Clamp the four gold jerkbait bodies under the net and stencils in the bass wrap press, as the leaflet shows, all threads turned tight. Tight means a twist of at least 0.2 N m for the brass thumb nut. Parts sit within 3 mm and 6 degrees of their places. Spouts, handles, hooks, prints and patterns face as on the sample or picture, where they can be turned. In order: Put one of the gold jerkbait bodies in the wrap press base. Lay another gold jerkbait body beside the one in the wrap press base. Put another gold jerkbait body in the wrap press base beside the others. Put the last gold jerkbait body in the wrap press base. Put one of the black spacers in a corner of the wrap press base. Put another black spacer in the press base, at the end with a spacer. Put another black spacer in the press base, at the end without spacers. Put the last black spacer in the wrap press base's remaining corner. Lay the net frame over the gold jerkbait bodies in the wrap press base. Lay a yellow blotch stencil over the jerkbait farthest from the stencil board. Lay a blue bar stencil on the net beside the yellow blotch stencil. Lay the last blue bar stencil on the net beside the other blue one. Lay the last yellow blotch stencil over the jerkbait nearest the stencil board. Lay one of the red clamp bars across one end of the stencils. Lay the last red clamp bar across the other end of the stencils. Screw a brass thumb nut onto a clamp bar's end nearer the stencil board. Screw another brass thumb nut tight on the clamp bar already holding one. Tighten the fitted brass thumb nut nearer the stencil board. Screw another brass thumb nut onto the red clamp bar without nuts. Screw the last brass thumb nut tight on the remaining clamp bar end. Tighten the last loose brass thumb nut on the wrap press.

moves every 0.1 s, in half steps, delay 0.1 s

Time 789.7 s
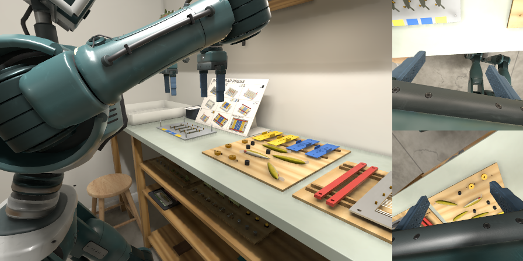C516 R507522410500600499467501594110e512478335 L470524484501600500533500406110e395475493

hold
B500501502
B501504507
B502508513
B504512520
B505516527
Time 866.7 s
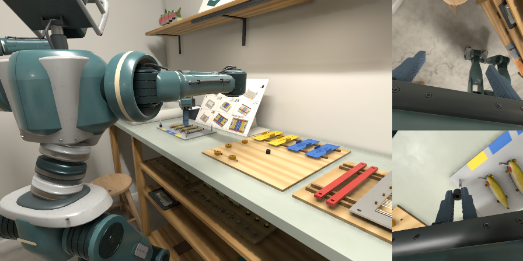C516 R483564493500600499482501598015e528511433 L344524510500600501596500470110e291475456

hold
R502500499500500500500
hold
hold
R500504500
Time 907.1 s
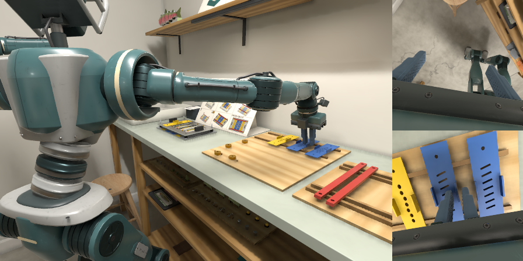C516 R605575450520597515558500419017e540515389 L344524510500600501596500470110e291475456

hold
R500500500500500500483
hold
hold
hold
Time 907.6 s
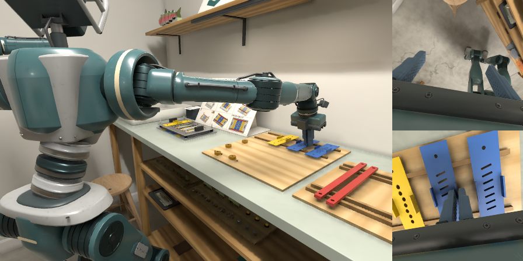C516 R605575450520597515558500419003e540516389 L344524510500600501596500470110e291475456

hold
hold
R500484500
R496462502
R473438508
R444428519
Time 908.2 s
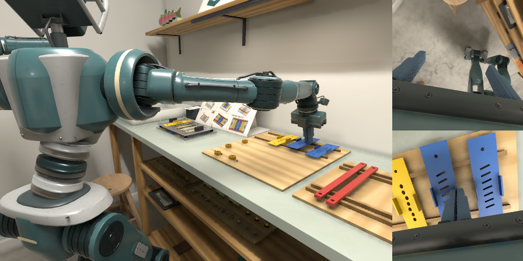C516 R605572450520597515558500419002e540515388 L344524510500600501596500470110e291475456

R413446529
R389472539
R378492543
R374500545
R373504543
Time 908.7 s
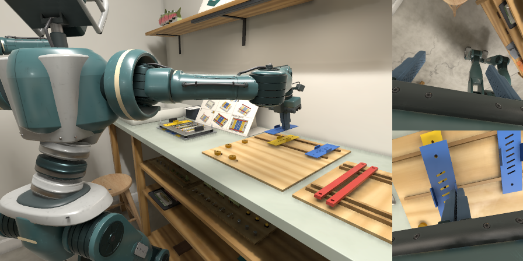C516 R582560458521597515558500419002e540511380 L344524510500600501596500471110e291475456

R374504545e505498518
R377502550
R378500557
R381504562
R386502566
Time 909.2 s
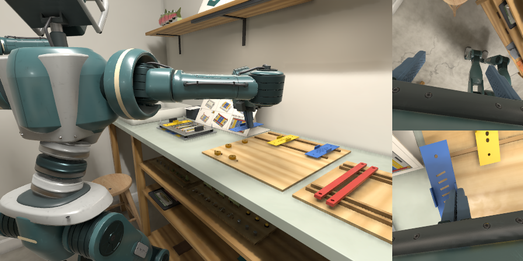C516 R549560470521597515558500419002e540512387 L344524510500600501596500471110e291474456

R390500571
R393500576501500502500e483514600
R397500583e473510610
R402500587e463512613
R405502590e453508614
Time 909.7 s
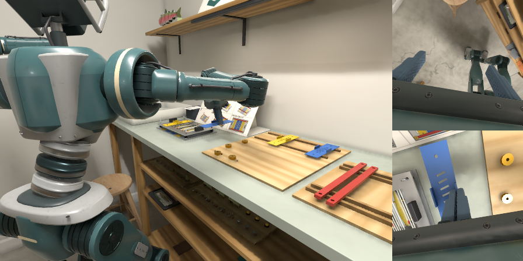C516 R519560490521597515558500419002e537516412 L344524510500600501596500470110e291474456

R409500592
R411498596
R412502598
R412504598
R416508593
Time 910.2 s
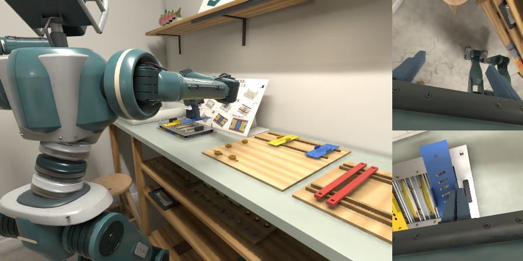C516 R495560515521597514558500419002e521517442 L344524510500600501596500470110e291475456

R429520579
R446532561
R472536536
R491532514
R500518504
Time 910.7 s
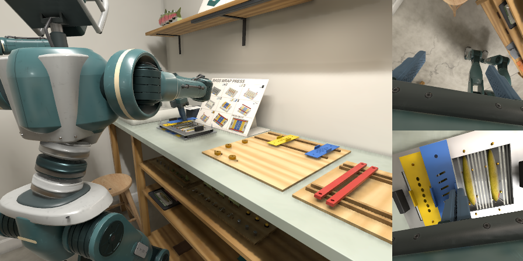C516 R478566533521597514558500419002e501518457 L343524510500600501596500470110e291475456

R500508500
hold
R502500499
hold
hold
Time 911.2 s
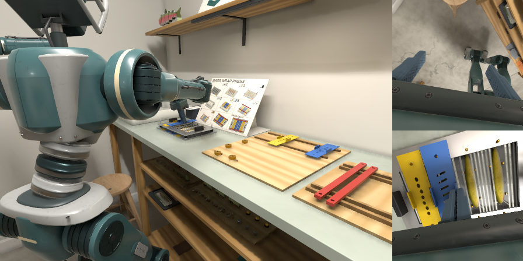C516 R478569533521597515558500419002e500520457 L344524510500600501596500470110e291475456

R500500500
R500504500497498499500
R500508500
R500510500499500498500
R500510500
R500508500
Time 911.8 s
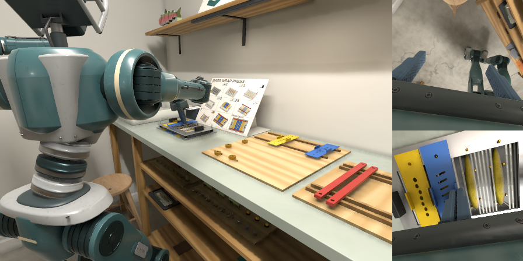C516 R478570533521597514559499419002e500520458 L344524510500600501596500470110e291475456

R500508500
R500508500
R500506500
hold
hold
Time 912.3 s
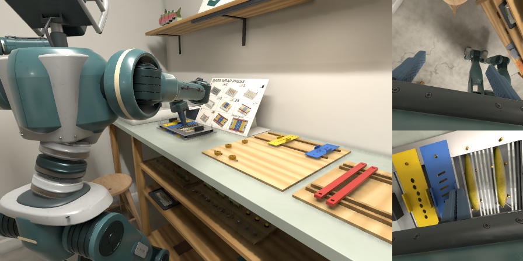C516 R478572533521597514559499419002e500521458 L344524510500600501596500470110e291475456

hold
R500502500
R500504500
hold
hold
R500504500500500500511
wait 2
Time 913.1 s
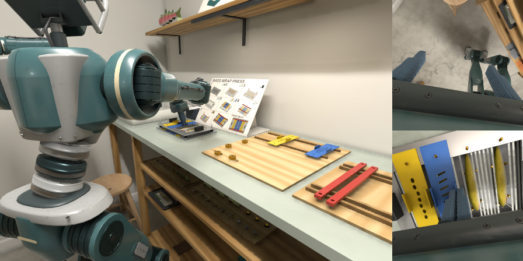C516 R478572533521597514559499419006e500521458 L344524510500600501596500470110e291475456

hold
R500490500
R500474500
R517456489
R545446469
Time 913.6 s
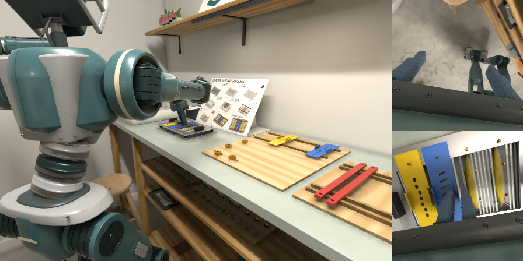C516 R478569533521597514559499419013e500520458 L344524510500600501596500471110e291475456

R572454448501500497504
R591476433
R602494424502500499500
R606500422502500499500
R606500422
